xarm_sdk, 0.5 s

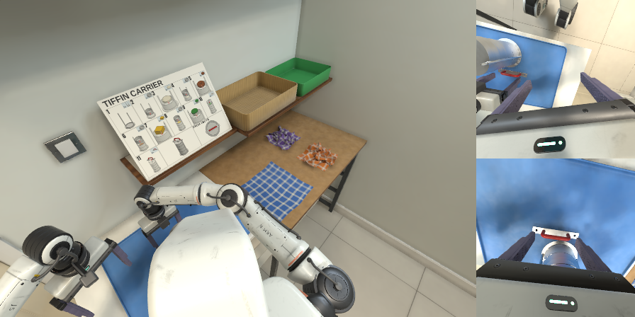R 564 -21 77, -7 -1 -100, 14 -99 0, 105. L 441 181 238, 0 -1 -100, -47 88 0, 128. Base. Camera 38 -4 900, 59 -43 -69, -62 -78 -5
right.set_servo_cartesian([564.1, -21.2, 77.1, -180.0, 3.8, 8.1])
right.set_gripper_position(700)
left.set_servo_cartesian([440.8, 181.2, 237.9, -179.7, -0.2, -152.2])
left.set_gripper_position(850)
base.move(0.0, 0.0, 0.0)

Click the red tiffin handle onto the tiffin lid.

right.set_servo_cartesian([564.8, -22.7, 72.2, -180.0, 3.7, 8.2])
left.set_servo_cartesian([440.7, 181.4, 237.8, -179.7, -0.2, -152.2])
